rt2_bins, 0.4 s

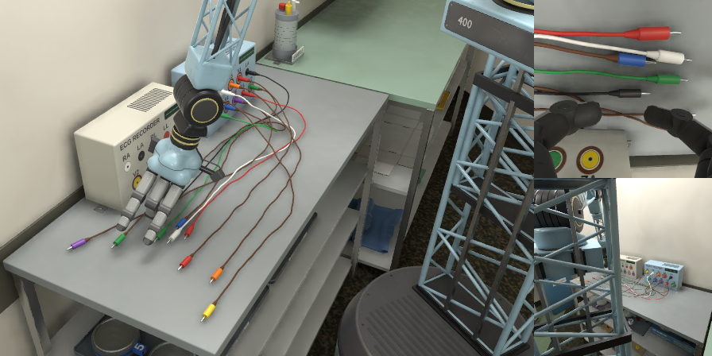R 762 -255 33, 29 -13 -95, 71 69 12, 45, tips 0 -35 158, 30 125 157, 0 33 160, -30 124 157. Base. Camera 1052 678 790, -42 -70 -57, -87 49 4

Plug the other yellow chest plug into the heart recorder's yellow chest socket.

0 128 128 112 128 128 128 179 128 128 128 128 128 128 128 128 128 128 128 128 128 128 128
